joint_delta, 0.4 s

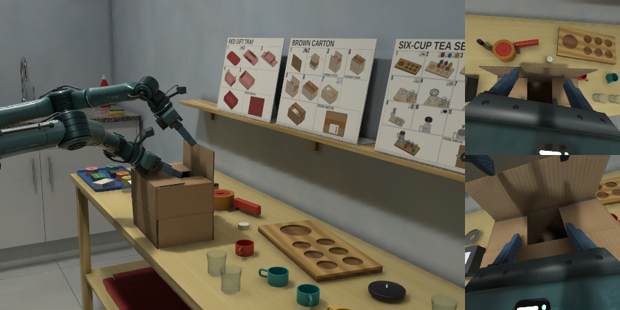R joints 99 -12 -116 60 -136 55 95, 661 126 202, 88 9 -47, 11 -99 0, 90. L joints 100 18 -86 57 -109 69 37, 717 132 301, 62 -3 -78, -7 -100 -2, 90. Torso joints 361. Base. Camera 286 -1507 616, 33 92 -21, 94 -33 1

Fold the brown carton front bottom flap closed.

R548525497604398564602501 L500503500505496494501499 B500500500
